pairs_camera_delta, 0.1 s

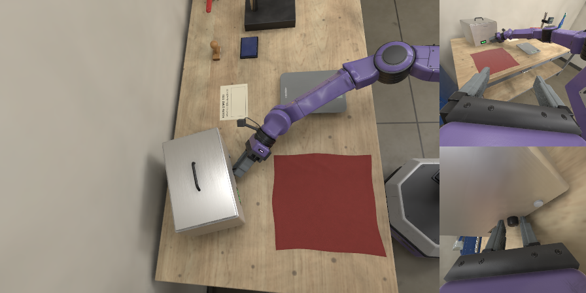R 62 76 943, -58 76 30, -1 -37 93, 33. L 665 183 537, -66 -38 64, 64 -73 23, 94. Camera 937, -19 -35 -92

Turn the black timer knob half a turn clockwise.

R: position x=+7 y=-9 z=-3 | L: position x=+0 y=+0 z=+0
